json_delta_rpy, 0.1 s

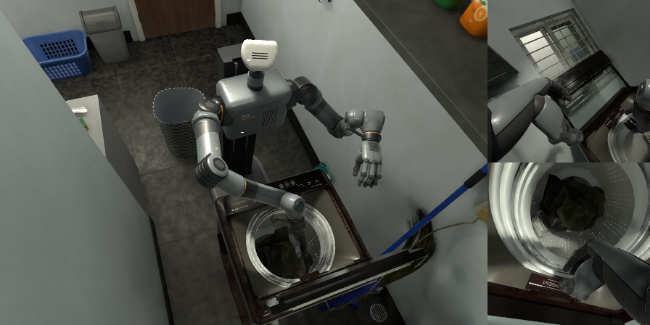R 677 -34 960, 96 -16 -24, -20 25 -95, 17, tips 18 32 122, 25 64 124, 6 68 124, -15 69 121. L 538 217 1220, 50 -36 -79, -72 34 -61, 63, tips 17 -7 124, 27 -86 124, 6 -86 125, -16 -87 121. Base. Camera 816 -385 2153, -44 21 -87, 36 93 5

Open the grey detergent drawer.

{"right": {"position": {"x": 2.7, "y": -0.7, "z": -0.1}, "rotation": {"roll": -2.4, "pitch": 0.0, "yaw": 2.4}, "grip": 0.26}, "left": {"grip": 0.65}}
